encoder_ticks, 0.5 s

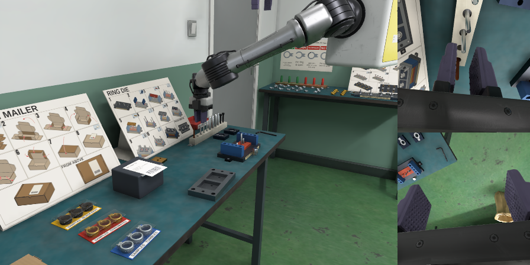R joints 123 24 -108 69 119 -98 42, 598 -170 1393, 0 0 -100, 0 -100 0, 94. L joints 55 40 -73 79 66 -79 -37, 562 286 898, -1 0 -100, -96 -28 1, 20. Torso joints 462. Base. Camera -418 1217 1271, 69 -65 -31, -68 -73 0
3451,2326,820,2832,3402,932,2523,94,2671,2505,1215,2943,2793,1154,1631,20,462,0,0,2048

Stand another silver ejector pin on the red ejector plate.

3451,2326,820,2832,3402,932,2523,94,2664,2502,1214,2934,2787,1164,1628,20,462,0,0,2048
